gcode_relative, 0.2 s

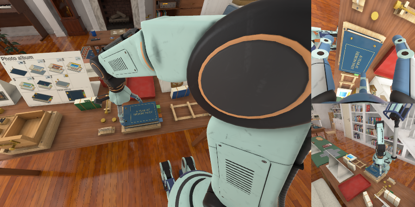R 363 295 964, -1 0 -100, 98 -19 -1, 142, tips 0 -82 146, 71 41 147, -71 41 147. Base. Head -10 55. Camera 49 197 1421, 57 -10 -82, -17 -98 0

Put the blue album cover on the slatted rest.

G91 G1 X-1.3 Y-12.6 Z-0.1 A-0.2 B0.0 C-21.1 S142.1
